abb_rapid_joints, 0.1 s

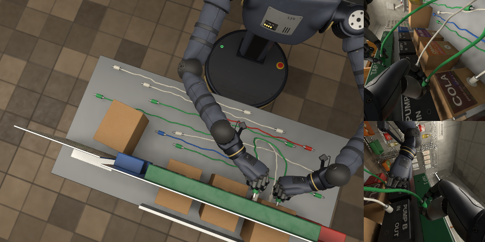R joints 69 7 -42 72 67 -43 -52, 714 91 359, 70 36 -61, -1 86 50, 5, tips 14 33 124, 16 61 125, 6 45 62, -10 43 56, -22 42 51. L joints 69 42 -55 77 90 -54 -82, 714 210 236, 70 0 -71, 0 100 0, 4, tips 14 -34 124, 17 -61 126, 7 -46 62, -10 -43 56, -22 -42 51. Torso joints 607. Base. Camera 735 -137 1345, -15 -7 -99, -34 94 -2
T_ROB_R: MoveAbsJ [69.3,7.3,-42.4,72.0,67.1,-43.2,-52.5], vmax, fine, tool0;
T_ROB_R: g_MoveTo 4.5;
T_ROB_R: Set_thumb [14.4,33.1,123.8];
T_ROB_R: Set_index [15.6,60.6,124.7];
T_ROB_R: Set_middle [6.2,44.7,62.4];
T_ROB_R: Set_ring [-10.1,43.5,55.8];
T_ROB_R: Set_little [-21.9,41.9,50.8];
T_ROB_L: MoveAbsJ [69.3,42.3,-55.1,77.1,90.1,-53.7,-82.1], vmax, fine, tool0;
T_ROB_L: g_MoveTo 4.4;
T_ROB_L: Set_thumb [13.9,-33.8,124.0];
T_ROB_L: Set_index [16.6,-60.8,126.0];
T_ROB_L: Set_middle [6.7,-45.6,62.1];
T_ROB_L: Set_ring [-9.9,-43.0,55.6];
T_ROB_L: Set_little [-21.8,-41.8,50.9];
Set_torso [607.1];
Set_base [0.0,0.0,0.0];

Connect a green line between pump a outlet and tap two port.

T_ROB_R: MoveAbsJ [69.3,7.3,-42.4,72.0,67.1,-43.2,-52.4], vmax, fine, tool0;
T_ROB_R: g_MoveTo 0.0;
T_ROB_R: Set_thumb [17.4,46.1,119.8];
T_ROB_R: Set_index [17.6,49.0,121.0];
T_ROB_R: Set_middle [6.1,44.8,62.9];
T_ROB_R: Set_ring [-10.4,43.0,55.9];
T_ROB_R: Set_little [-22.0,41.9,50.7];
T_ROB_L: g_MoveTo 0.0;
T_ROB_L: Set_thumb [16.1,-47.7,120.2];
T_ROB_L: Set_index [18.3,-45.9,120.9];
T_ROB_L: Set_middle [6.6,-45.7,62.1];
T_ROB_L: Set_ring [-10.0,-43.1,55.4];
T_ROB_L: Set_little [-21.5,-41.7,50.6];
Set_base [0.1,0.0,0.0];
